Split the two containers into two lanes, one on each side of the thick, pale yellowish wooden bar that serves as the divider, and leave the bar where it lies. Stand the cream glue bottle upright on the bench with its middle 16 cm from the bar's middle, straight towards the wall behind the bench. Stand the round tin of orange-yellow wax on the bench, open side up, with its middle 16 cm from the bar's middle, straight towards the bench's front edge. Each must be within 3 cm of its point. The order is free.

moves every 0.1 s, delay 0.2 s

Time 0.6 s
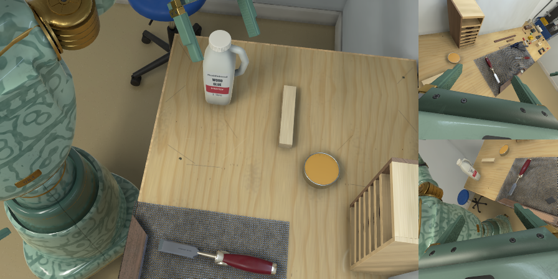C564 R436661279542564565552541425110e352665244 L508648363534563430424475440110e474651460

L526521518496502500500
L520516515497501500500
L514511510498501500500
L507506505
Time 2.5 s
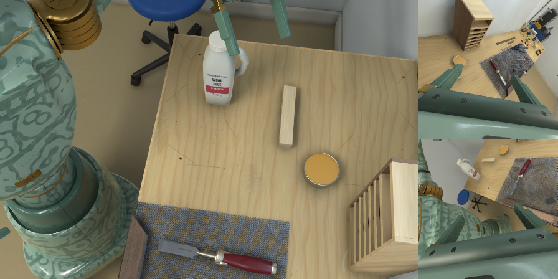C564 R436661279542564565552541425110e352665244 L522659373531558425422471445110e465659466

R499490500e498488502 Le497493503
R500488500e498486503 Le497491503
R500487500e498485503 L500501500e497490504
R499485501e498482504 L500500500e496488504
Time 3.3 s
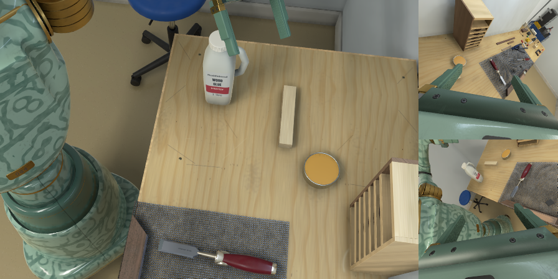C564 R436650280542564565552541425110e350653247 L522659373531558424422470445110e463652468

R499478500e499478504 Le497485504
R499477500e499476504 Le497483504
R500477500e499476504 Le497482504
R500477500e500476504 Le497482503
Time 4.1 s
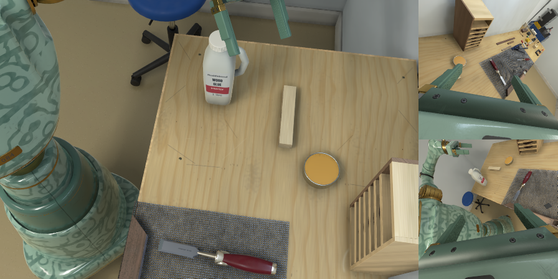C564 R436632280542564565552541425110e350633250 L522659373531558424422471445110e461638471

R499483500e498481502 Le500483502
R500482500e499481502 Le500483502
R500482500e500481502 L500499500e500485502
R500484500e499483502 Le500488502
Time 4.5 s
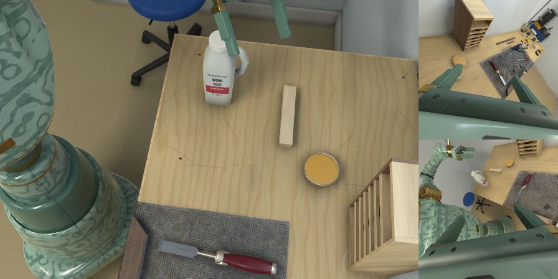C564 R436625280542564565552541425110e349625251 L522659373531558424422471445110e461631472

R500482500e499481502 Le501485502
R499481500e499479502 L499499500499500500500e501481501
R499481500e498479502 L499499501e501480501
R500482500e498479502 L500499501e502480500
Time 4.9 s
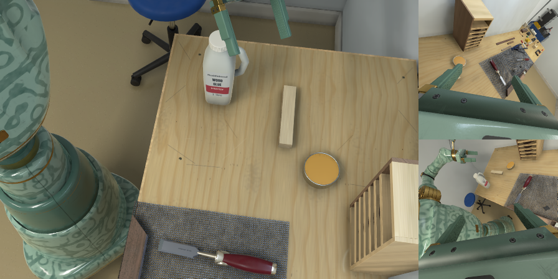C564 R436617280542564565552541425110e349617252 L522659373531557424422471445110e461625472

R500483500e499480501 Le503482499
R500485500e499483501 Le503485499
R500487500e499486501 Le502488499
R500487500e499487501 Le502490499
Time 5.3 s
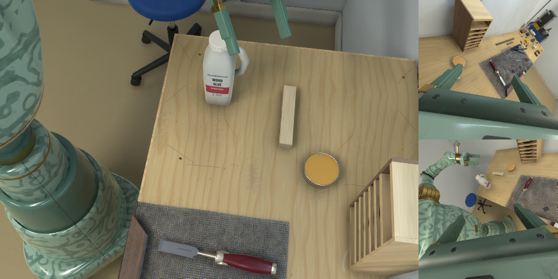C564 R436610280542564565552542426110e348608253 L522659373531557424422470446110e462617472

R499490500e500490501 Le502491499
R499492500e501493500
R500494500e501494500 L499498500
R500496500e500495500
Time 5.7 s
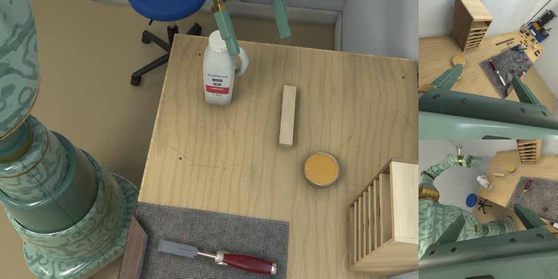C564 R436605280542564565552541425110e348602253 L522659373531557424422470446110e463612472

Re500497500 L500499500
hold
hold
hold
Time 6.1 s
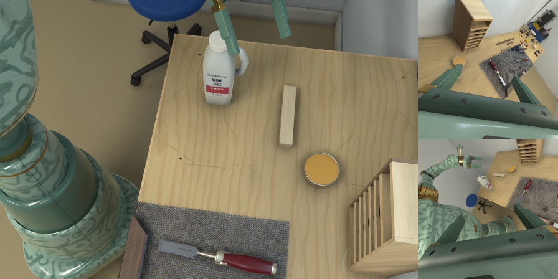C564 R436604279542564565552541425110e348600253 L522659373531557424422470446110e463610472

L504507506497498500500
L508515511493496499500
R500499501 L510523516490494498500
L509528519489491498500
L504527519490487499500
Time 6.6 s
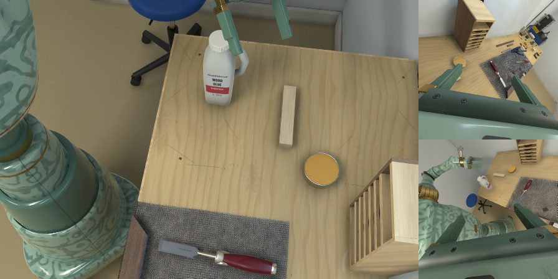C564 R436604279542564565552541425110e348600253 L524662375533554422423468445110e462613472

L497523520493484500500
L488515525496483500500
L482509530499483500500
L479505529504485501500
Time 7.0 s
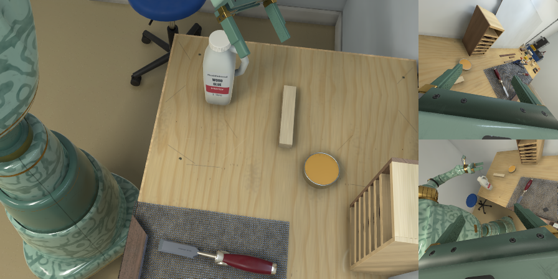C564 R436604280542564565552541425110e348600253 L525673383548542423432461437110e452623474

L479505526509486503500
L479505519512487503500
L479506512513489503500
L481508508513490503500
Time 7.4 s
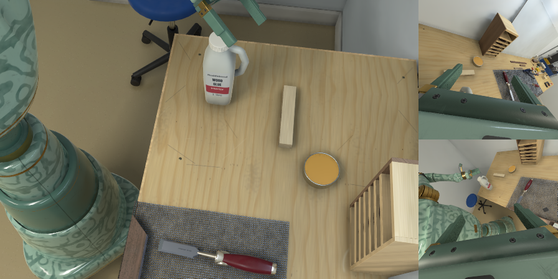C564 R436604280542564565552541425110e348600253 L517676395563546438449464422110e455602475

L484510506511491503500
L488510503508494503500
L493508502505496502500
L496504501503498501500
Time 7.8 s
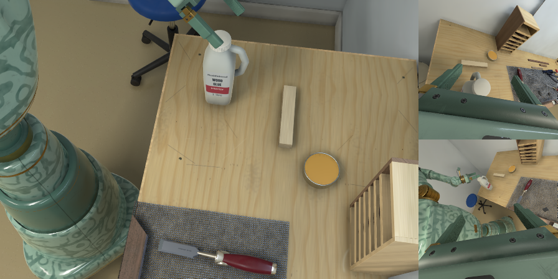C564 R436604279542564565552541425110e348600253 L509679399569558457463477410110e462594471

hold
hold
hold
L497506501503498502500
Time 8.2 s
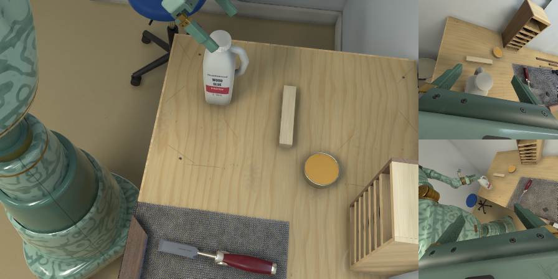C564 R436604280542564565552541425110e348600253 L507682400569562463467481407110e465595470

L494515501505496503500
L492527501508494506500
L493537501510492508500e543520469
L495543500511492508500e549523460
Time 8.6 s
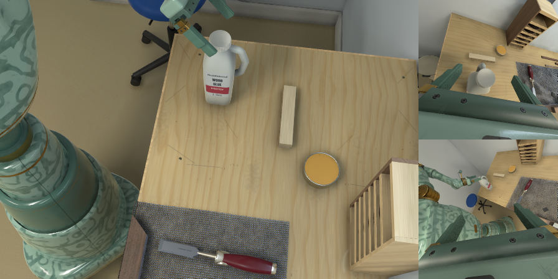C564 R436604280542564565552541425110e348600253 L505686400569566468471485405110e468597469

L497545500510493508500e542526462
L500539500508494507500
L500531501506495505500
L501521500504497503500
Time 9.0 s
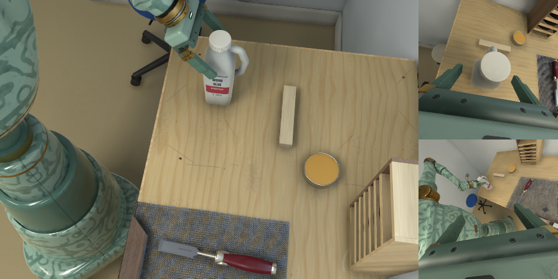C564 R436604279542564565552541425110e348601253 L504704400563576486482496402110e486606454

L501514500502498502500
L500506500
hold
hold
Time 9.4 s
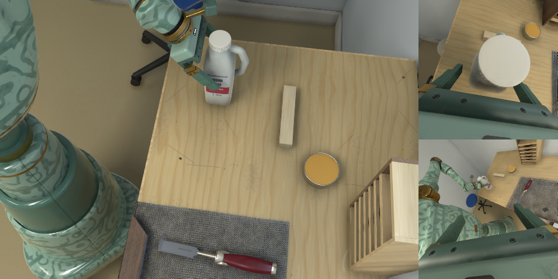C564 R436604280542564565552541425110e348601253 L505712400560579492487500401110e491613447

L500500501500500500460
L500500500500500500460
L500500500500500500460
L500499500500500500460
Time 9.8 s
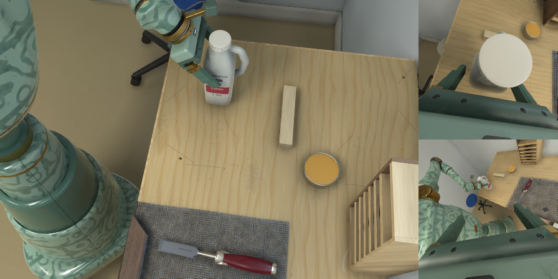C564 R436604280542564565552541425110e348601253 L504712400560580492487500401081e492613446

L500498500500500500490
L500492501500500500490
L500484500500500500490
L499475500
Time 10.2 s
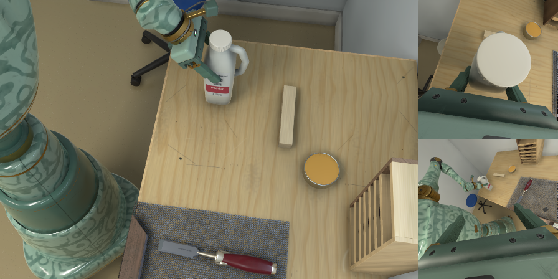C564 R436604280542564565552541425110e348601253 L505712400560580492487500401069e492613446

L499470499
L499479500
hold
hold
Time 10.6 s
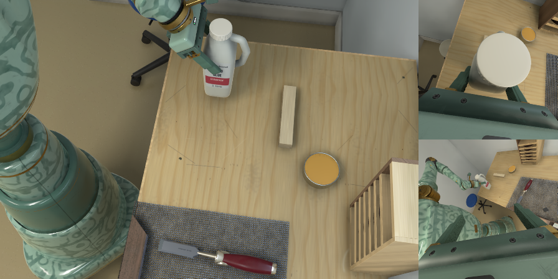C564 R436604280542564565552541425110e348601253 L504702400559580493487500401069e488608452

L500499500
L501497500
L509493497
L520488494
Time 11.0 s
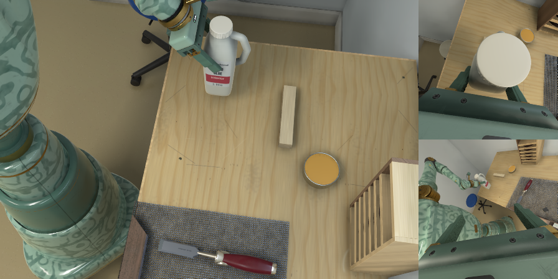C564 R436604280542564565552541425110e348601253 L505702400560580493487500401069e487607453

L534486490
L544487487
L550490485
L551494485
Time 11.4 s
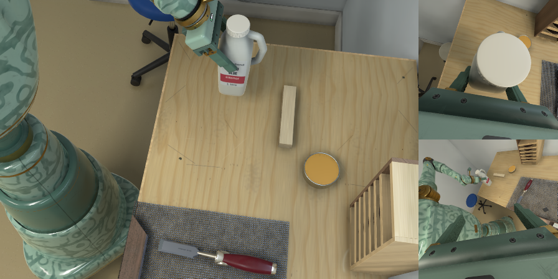C564 R436604280542564565552541425110e348601253 L515698397559580493487500401069e486605455

L551495485
L550496486
L550497486
L549498486
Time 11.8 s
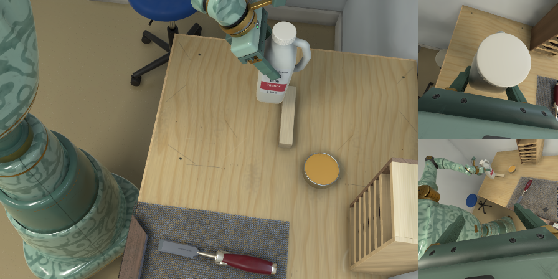C564 R436604280542564565552541425110e348601253 L537696391559580493487500401069e489607451

L550499485
L551501485
L550506486e517513466
L546512487500499499500
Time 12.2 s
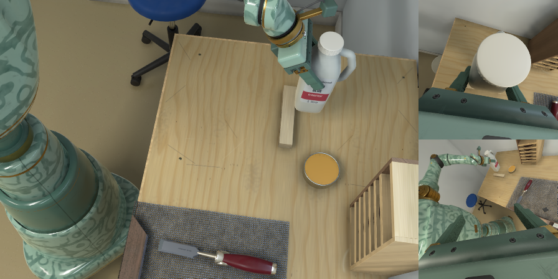C564 R436604280542564565552541425110e348601253 L559696385559580492487500401069e494611442

L540519488
L530527491
L520526494
L512520497
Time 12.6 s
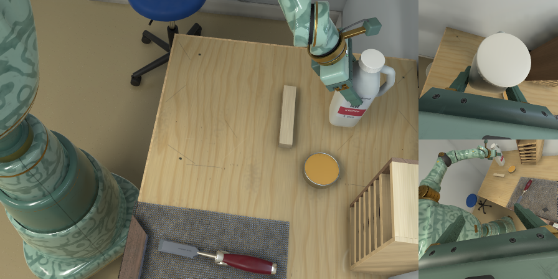C564 R436604279542564565552541425110e348601253 L578703379560580492488500401069e501618427

L505512499
L500506501
hold
hold
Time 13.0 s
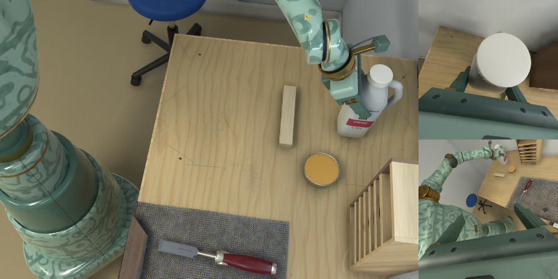C564 R436604279542564565552541425110e348601253 L583711378560580493488500401069e502624416

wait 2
L499499500
L499501500500500500540
L499501500500500500540
L499501500500500500524
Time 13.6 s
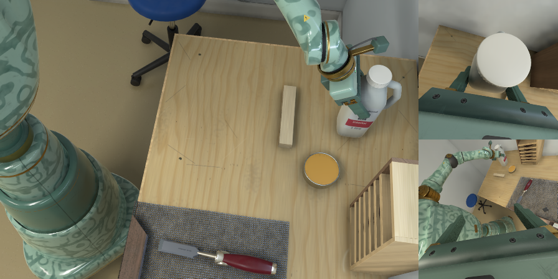C564 R436604280542564565552541425110e348601253 L583712378560580493488500401071e502625416

hold
L498500501
L489502502500500501500
L478506503501500502500
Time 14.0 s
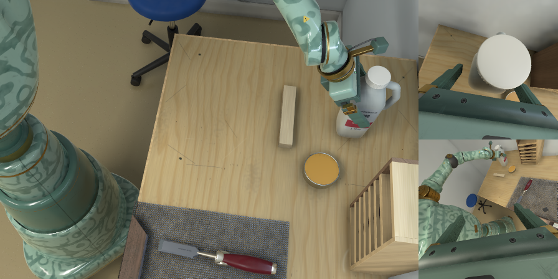C564 R436604280542564565552541425110e348601253 L583712378560580493488500401110e502625415

L466511504501501502500
L457514501501502503500
L457517492500502503500
L462520481500503502500
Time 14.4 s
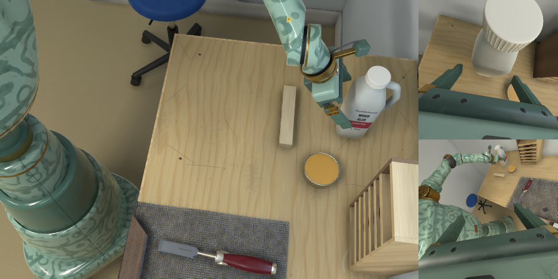C564 R436604279542564565552541425110e348601253 L572715379558581493487501401110e501624420

L475520467500504500500
L488517457500504499500
L498513456499504498500
L502510460499503498500
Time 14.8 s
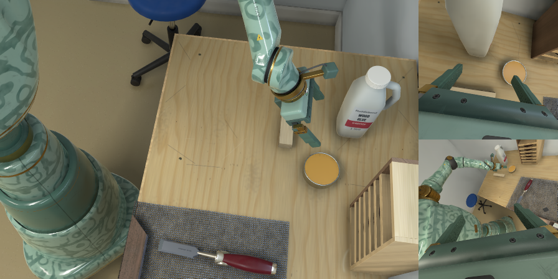C564 R436604280542564565552541425110e348601253 L559723369556582491482501402110e501627420

L503507472499502498500e499509473
L502504482
L502502492500501499500
hold
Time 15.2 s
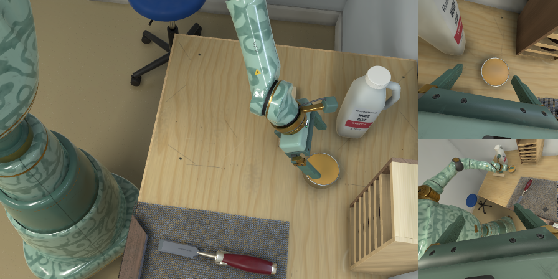C564 R436604279542564565552541425110e348601253 L560728354558581487479500402110e500633407

hold
hold
L504504493499501499500
L508510486499502498500
L508518488500502498500
